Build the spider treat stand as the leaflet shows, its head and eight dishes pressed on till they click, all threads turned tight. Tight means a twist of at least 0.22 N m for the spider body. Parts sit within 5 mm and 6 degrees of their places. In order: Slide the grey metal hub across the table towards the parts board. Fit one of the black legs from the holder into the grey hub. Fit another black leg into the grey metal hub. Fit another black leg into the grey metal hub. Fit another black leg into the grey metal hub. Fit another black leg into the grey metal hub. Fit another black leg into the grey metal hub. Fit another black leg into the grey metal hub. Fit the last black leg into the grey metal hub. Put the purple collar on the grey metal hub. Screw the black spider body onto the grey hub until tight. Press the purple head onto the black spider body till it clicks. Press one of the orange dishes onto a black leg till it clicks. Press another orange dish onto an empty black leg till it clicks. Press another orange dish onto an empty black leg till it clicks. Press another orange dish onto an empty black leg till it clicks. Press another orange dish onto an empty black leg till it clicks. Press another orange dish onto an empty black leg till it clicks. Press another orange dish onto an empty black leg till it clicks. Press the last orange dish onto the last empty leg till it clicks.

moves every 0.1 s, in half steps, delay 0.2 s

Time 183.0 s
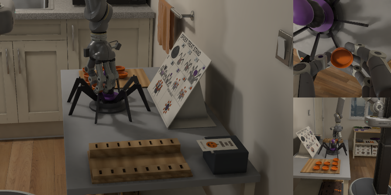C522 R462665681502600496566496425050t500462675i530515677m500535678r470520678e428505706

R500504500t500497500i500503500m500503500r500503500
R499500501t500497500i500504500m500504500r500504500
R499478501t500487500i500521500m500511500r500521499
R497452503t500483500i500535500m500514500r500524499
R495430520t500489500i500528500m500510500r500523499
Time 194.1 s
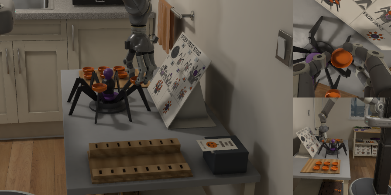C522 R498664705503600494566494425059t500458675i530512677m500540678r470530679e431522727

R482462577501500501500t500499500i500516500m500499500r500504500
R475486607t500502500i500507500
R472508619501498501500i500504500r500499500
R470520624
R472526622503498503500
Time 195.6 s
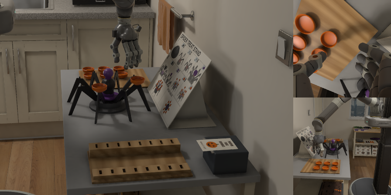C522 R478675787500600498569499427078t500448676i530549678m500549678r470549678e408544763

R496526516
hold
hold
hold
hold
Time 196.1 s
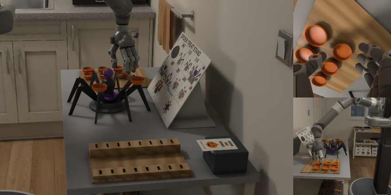C522 R476683795500600499569500427078t500448676i530549678m500549678r470549678e408550765

hold
R500510500t500505500i500495500m500495500r500495500
R500520500501500499500
R500530500t500505500i500495500m500495500r500495500
R500530500t500505500i500495500m500495500r500495500
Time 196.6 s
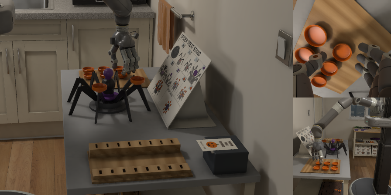C522 R477685795500600500569500427072t500451676i530546678m500546678r470546678e408551765

R501524499t500505500i500495500m500495500r500495500
R501518499t500505500i500495500m500495500r500495500
Rt500505500i500495500m500495500r500495500
Rt500505500i500495500m500495500r500495500
Rt500505500i500495500m500495500r500495500
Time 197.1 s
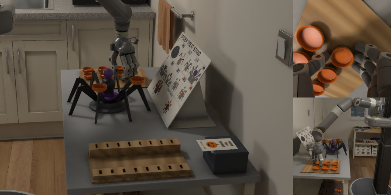C522 R477691795500600500569500427059t500457676i530539678m500539678r470539678e409556765

Rt500505500i500495500m500495500r500494500
R500500500t500499500i500495500m500499500r500494500
Rt500499500i500495500r500494500
Ri500495500r500494500
Ri500495500r500494500
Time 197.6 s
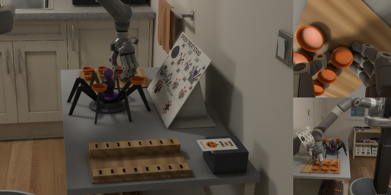C522 R477691795501600500569500427054t500460676i530532678m500537679r470532678e409556765

Ri500495500r500494500
Ri500495500r500494500
Ri500495500r500494500
Ri500495500r500494500
Ri500495500r500499500
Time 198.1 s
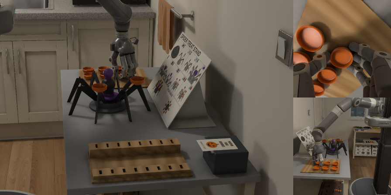C522 R477691795501600500569500427055t500459676i530525678m500537679r470523678e409556765

Ri500495500
Ri500495500
R500498500i500495500
R500482500i500499500r500498499
R497462497t500512498i500496498m500493499r500492498
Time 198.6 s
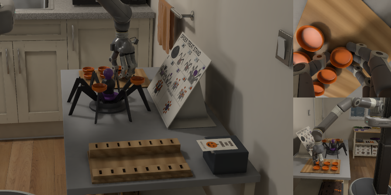C522 R477691795501600500569500427055t500458676i530518678m500537678r470522679e409556765

R484442488t500523494i500490496m500487497r500487496
R465434472t500531490i500486494m500484496r500484494
R442434453m500484496r500484494
R428442434497502500500t500529490i500487495m500482495r500482493e452404490
R423450421t500529491m500481495e454410484
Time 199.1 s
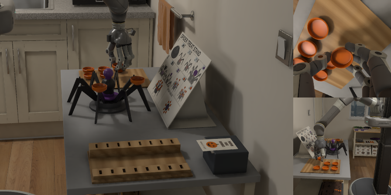C522 R470676789501600501569500427050t500462675i530515677m500535678r470520678e403537763

R426458413497502500500
R431462407
R434464401
R440468398496502502500
R445470395
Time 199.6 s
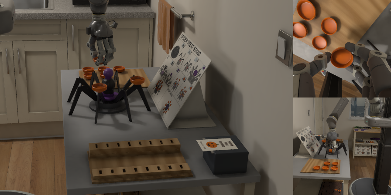C522 R452665768502600500568499426049t500463675i530515677m500535678r470520678e396517757

R452472391497502500500
R459476386
R466482385497500500500t500526492i500489496m500482495r500484494
R473486383t500527492
R481494390497502500500t500528491i500488496m500481495r500483494
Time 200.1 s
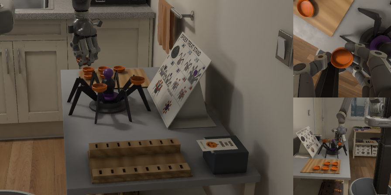C522 R438657735503600499567497426049t500462675i530515677m500535678r470520678e397497737

R488502400
R494514425
R500524450
R501520476t500527492i500489496m500482495r500484495
R500508492499502501500t500521495i500492497m500485496r500487496
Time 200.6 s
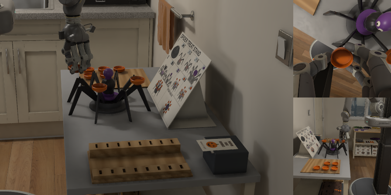C522 R435659712503600498566496425049t500462675i530515677m500535678r470519678e410494717

Rt500520495m500486496r500488496
hold
R501500501i500493498
R507506510
R510510521
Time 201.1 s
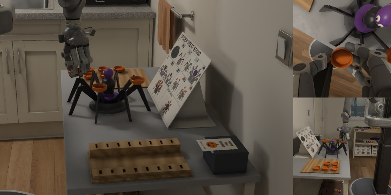C522 R435660711503600497566496425050t500462675i530515677m500535678r470519678e412495717

R515512528497498500500
R515510525
R509508517
R504506504
R501506499
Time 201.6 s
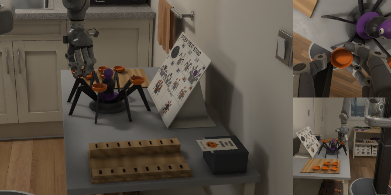C522 R438663716503600496566495425050t500462675i530515677m500535678r470519678e411498724

R500508500
R501508501
R500506500
R500504500
Rt500523494i500491497m500484496r500487495
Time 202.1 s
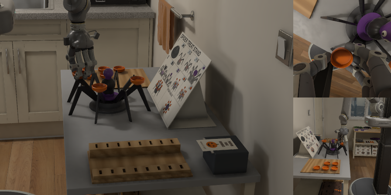C522 R438665717503600496566495425050t500462675i530515677m500535678r470519678e413500725

Rt500526492i500490496m500483495r500485494
Rt500529491i500488496m500481495r500484494
hold
R500508500i500489496
R500512500
R500516500500500500500
R500520500t500529491i500487495m500483496
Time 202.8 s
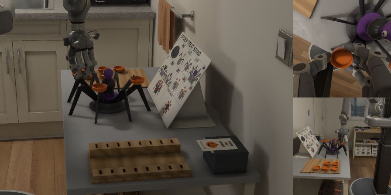C522 R438665717503600496566495425049t500462675i530514677m500535678r470519678e414500724

R500522500
R500524500
hold
hold
R500512500
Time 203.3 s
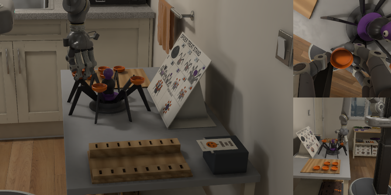C522 R438666717503600497566495425049t500462675i530514677m500535678r470519678e415500723

R500502500
R500498500
R501496499
R500496500
R500496500t500526493i500489496m500484496r500485495
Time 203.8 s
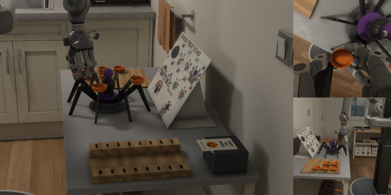C522 R438665717503600496566495425049t500462675i530514677m500535678r470519678e413500724

Rt500529491i500487494m500482495r500484494
hold
Rt500522494i500490496m500486497r500488496
R500500500t500507499i500497499m500495499r500496499
R500502500t500499500i500501500m500501500r500501500
R500504500t500498500i500502500m500502500r500502500
Rt500497500i500503500m500503500r500503500
R500504500t500497500i500505500m500504500r500504500
R499500499t500487500i500521501m500511500r500517500
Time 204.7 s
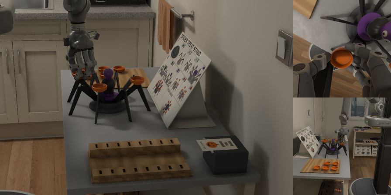C522 R438665717503600496566495425055t500459675i530516677m500538679r470522678e414500724

R499480499t500484501i500534501m500514500r500530499
R502458504t500489500i500530500m500509499
R506446531t500497500i500517499m500503499r500513499
R515450559501500501500t500502500i500505500r500502500e427482547
R523470589m500499500e445502555
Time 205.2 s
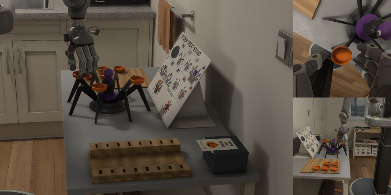C522 R439659718503600496566495425081t500446676i530547678m500550678r470550678e409497726

R529492605500498503500e460522565
R531508612e473538568
R531514612501498501500e482544563
R529520611503498500500e490546557
R528526610
